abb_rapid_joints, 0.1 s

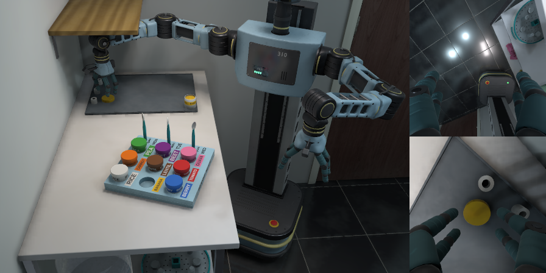R joints 82 103 -84 78 -88 89 -94, 299 -665 879, 0 0 -100, -37 -93 0, 57, tips 19 -37 131, 19 37 131, -19 36 131, -19 -37 131. L joints 88 44 -74 85 -93 104 -50, 532 237 949, 0 0 -100, 0 -100 0, 112, tips 19 66 131, 19 -66 131, -19 -66 131, -19 66 131. Torso joints 608. Base. Camera 1452 313 1676, -75 -33 -58, -42 91 2
T_ROB_R: MoveAbsJ [82.3,103.5,-83.9,78.1,-87.8,89.0,-93.9], vmax, fine, tool0;
T_ROB_R: g_MoveTo 57.0;
T_ROB_R: Set_thumb [18.5,-36.7,130.7];
T_ROB_R: Set_index [18.6,36.5,131.0];
T_ROB_R: Set_middle [-18.6,36.3,130.7];
T_ROB_R: Set_ring [-18.6,-36.7,130.8];
T_ROB_L: MoveAbsJ [88.0,43.9,-74.2,84.6,-92.9,104.2,-49.8], vmax, fine, tool0;
T_ROB_L: g_MoveTo 111.7;
T_ROB_L: Set_thumb [18.6,66.1,131.0];
T_ROB_L: Set_index [18.6,-66.1,131.0];
T_ROB_L: Set_middle [-18.6,-66.1,131.0];
T_ROB_L: Set_ring [-18.6,66.2,131.0];
Set_torso [608.4];
Set_base [0.0,0.0,0.0];

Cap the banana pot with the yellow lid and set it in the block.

T_ROB_R: MoveAbsJ [80.5,103.3,-87.6,78.4,-86.3,83.7,-93.6], vmax, fine, tool0;
T_ROB_R: g_MoveTo 56.8;
T_ROB_R: Set_thumb [18.5,-36.6,130.7];
T_ROB_R: Set_index [18.6,36.2,131.0];
T_ROB_R: Set_middle [-18.6,36.2,130.7];
T_ROB_R: Set_ring [-18.6,-36.6,130.9];
Set_base [0.1,0.1,0.0];
